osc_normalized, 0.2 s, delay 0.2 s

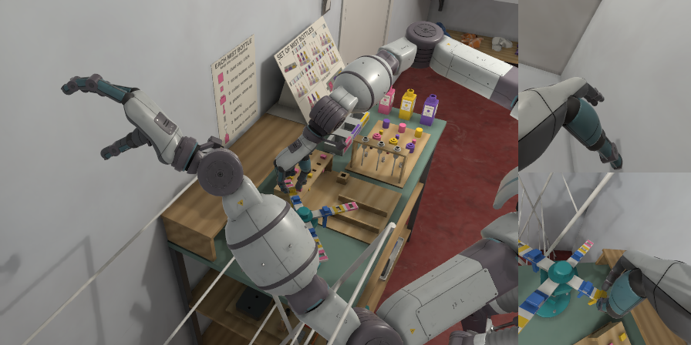R 712 185 222, -1 -1 -100, 67 74 -1, 9, tips 22 37 153, 24 78 155, 9 56 79. L 866 667 702, 91 37 -18, -20 0 -98, 119, tips 21 14 152, 30 -130 154, 6 -130 154. Camera 232 1080 1158, 42 -63 -65, -85 -53 -4

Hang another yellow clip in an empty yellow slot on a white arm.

[0.000, 0.000, 0.000, 0.000, 0.000, 0.000, 0.79, 0.000, 0.000, 0.000, -0.006, 0.004, 0.000, 0.000, -0.001, 0.006, 0.000, 0.000, 0.000, 0.000, 0.000, 0.000, -1.00, 0.000, 0.000, 0.000, 0.000, 0.000, 0.000, 0.000, 0.000, 0.000]
